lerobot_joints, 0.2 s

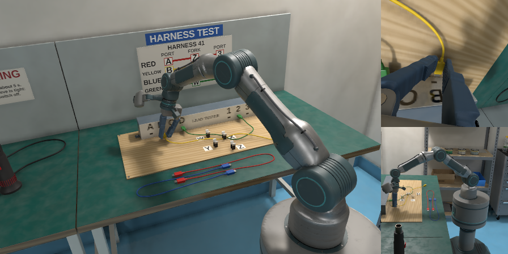R joints -18 48 68 17 59 12, 688 279 38, 2 28 -96, 3 96 28, 16. Torso joints 35. Base. Camera -435 517 679, 84 -28 -47, -35 -94 -7
{"j1.pos": -17.8, "j2.pos": 47.6, "j3.pos": 67.9, "j4.pos": 17.4, "j5.pos": 59.2, "j6.pos": 11.7, "grip.pos": 18, "t1.pos": 34.5, "forward.pos": 0.0, "left.pos": 0.0, "turn_left.pos": 0.0}

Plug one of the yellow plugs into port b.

{"j1.pos": -17.4, "j2.pos": 49.8, "j3.pos": 64.0, "j4.pos": 17.4, "j5.pos": 61.7, "j6.pos": 11.6, "grip.pos": 14, "t1.pos": 34.6, "forward.pos": -0.1, "left.pos": 0.0, "turn_left.pos": 0.0}
